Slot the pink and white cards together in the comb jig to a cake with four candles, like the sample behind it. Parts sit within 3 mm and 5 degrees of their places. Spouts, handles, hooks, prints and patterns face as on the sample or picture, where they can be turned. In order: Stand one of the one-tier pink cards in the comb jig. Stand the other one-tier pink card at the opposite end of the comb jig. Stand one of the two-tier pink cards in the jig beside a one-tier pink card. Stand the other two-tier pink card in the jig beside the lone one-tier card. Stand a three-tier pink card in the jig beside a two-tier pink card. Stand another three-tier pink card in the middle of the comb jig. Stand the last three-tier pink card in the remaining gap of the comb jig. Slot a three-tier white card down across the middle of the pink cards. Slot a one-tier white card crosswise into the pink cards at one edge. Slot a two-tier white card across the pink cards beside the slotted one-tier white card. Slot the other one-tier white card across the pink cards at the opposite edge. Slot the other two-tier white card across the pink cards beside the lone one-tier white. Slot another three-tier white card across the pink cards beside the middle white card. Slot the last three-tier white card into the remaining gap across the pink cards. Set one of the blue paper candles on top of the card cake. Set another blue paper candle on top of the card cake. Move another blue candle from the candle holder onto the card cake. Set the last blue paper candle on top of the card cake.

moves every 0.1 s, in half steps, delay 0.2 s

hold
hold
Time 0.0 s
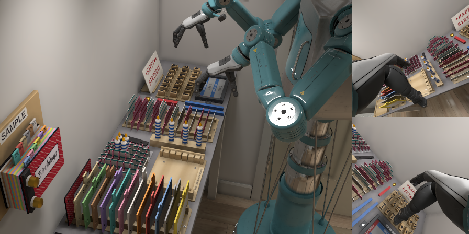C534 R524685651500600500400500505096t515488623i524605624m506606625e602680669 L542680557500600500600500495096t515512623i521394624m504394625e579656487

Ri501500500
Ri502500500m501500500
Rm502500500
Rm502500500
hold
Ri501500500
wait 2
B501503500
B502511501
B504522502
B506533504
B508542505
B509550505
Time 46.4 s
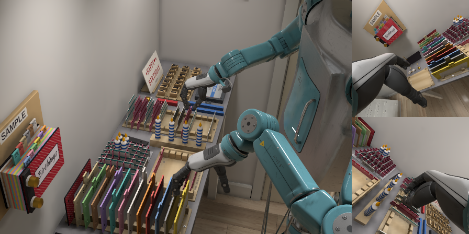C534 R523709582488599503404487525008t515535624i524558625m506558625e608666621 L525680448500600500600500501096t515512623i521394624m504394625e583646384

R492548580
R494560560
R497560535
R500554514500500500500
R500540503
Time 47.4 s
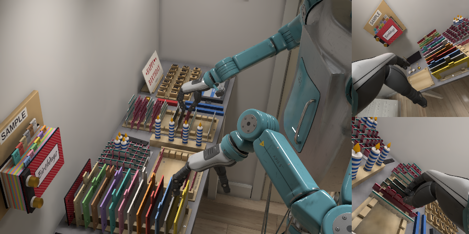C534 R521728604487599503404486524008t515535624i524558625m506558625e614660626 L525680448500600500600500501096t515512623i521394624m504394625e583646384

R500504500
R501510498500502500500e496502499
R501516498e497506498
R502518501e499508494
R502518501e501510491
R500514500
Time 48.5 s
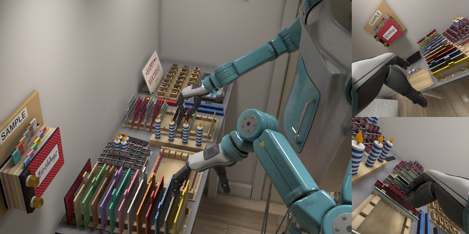C534 R521732604487599503404486525008t515535624i524558625m506558625e614663625 L525680448500600500600500501096t515512623i521394624m504394625e583646384

Rt500505500i500495500m500495500
Rt500503500i500497500m500498500
Rt501504498i499499499m500499499
Rt501508497i499497498m500498498
Rt501509496i499496498m500497498
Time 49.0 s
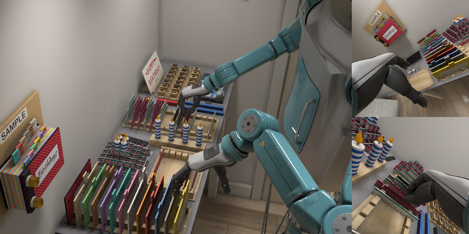C534 R521732604487599503404486525000t515539625i524553626m506554626e614663625 L525680448500600500600500501096t515512623i521394624m504394625e583646384

Rt501508497
Rm500496498
hold
R500494500
R500486500
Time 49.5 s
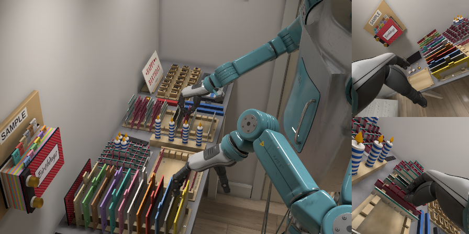C534 R521732604487599503404486525000t515541624i524553625m506554625e614663625 L525680448500600500600500501096t515512623i521394624m504394625e583646384

R500476500
R500472500
R500476500
R500482500
hold
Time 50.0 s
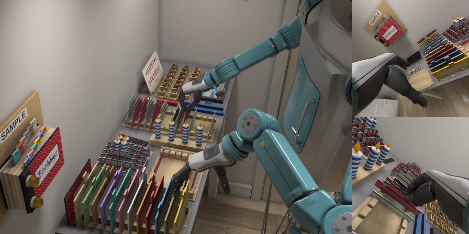C534 R522727604487599503404486525000t515541624i524553625m507554625e614660626 L525680448500600500600500501096t515512623i521394624m504394625e583646384

R500496500
hold
hold
hold
R500490500
R500478500
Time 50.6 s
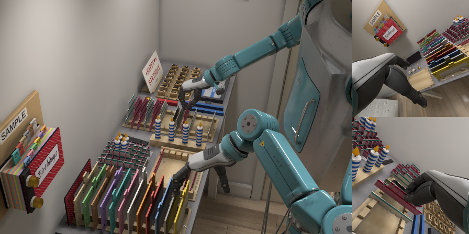C534 R522725604487599503404486525000t515541624i524553625m507554625e614659628 L525680448500600500600500501096t515512623i521394624m504394625e583646384

R498462499
R498446496
R497424490
R495412479
R486412458
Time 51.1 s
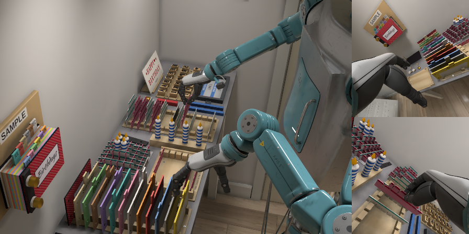C534 R521718604487599503404486525000t515541624i524553625m507554625e614655630 L525680448500600500600500501096t515512623i521394624m504394625e583646384

R479424436501502498500e453520486
R474454415
R470480400501500498500
R467496391
R467498391503500500500
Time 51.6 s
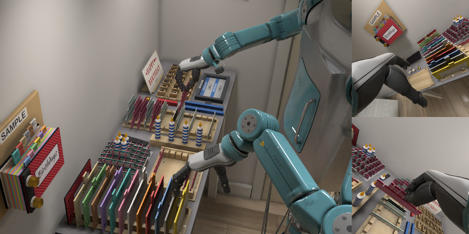C534 R518699593487599504404486526000t515541624i524553625m507554625e604656629 L525680448500600500600500501096t515512623i521394624m504394625e583646384

R467500391
R469500392
R468500394502498501500e435528412
R469504395e438518411
R470520398501500498500e452516412
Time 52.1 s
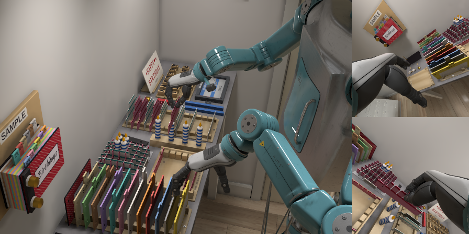C534 R510698565488599505404487526000t515541624i524553625m507554625e586673605 L525680448500600500600500501096t515512623i521394624m504394625e583646384

R473540407e469514419
R480564434502500501500e492514443
R489582463e509514467
R496580485
R501566496
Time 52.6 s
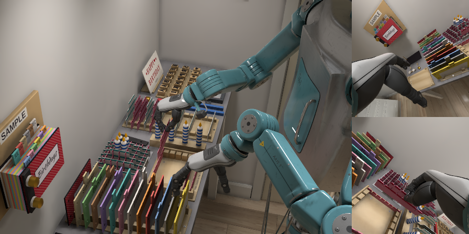C534 R502703539489599507404487525000t515541624i524553625m507554625e575678584 L525680448500600500600500501096t515512623i521394624m504394625e583646384

R501544498
R500528500
R500514500
hold
hold
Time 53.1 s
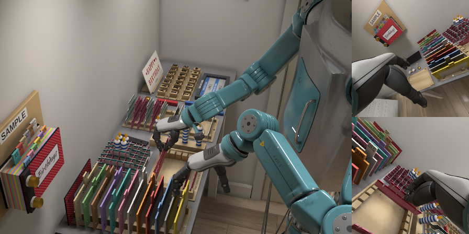C534 R501720535488599508404486525000t515541624i524553625m507554625e579680582 L525680448500600500600500501096t515512623i521394624m504394625e583646384

hold
R500506503498500499500
R500512503
R500516500
R500516500499500502500
R500516500
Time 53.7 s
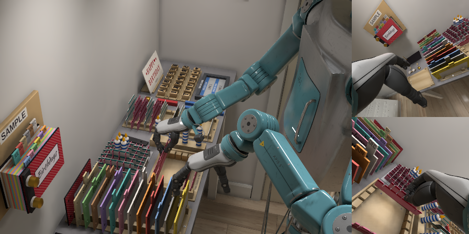C534 R501722536488599507404487525000t515541624i524553625m507554625e579680582 L525680448500600500600500501096t515512623i521394624m504394625e583646384

R500514500
hold
hold
hold
R500502500
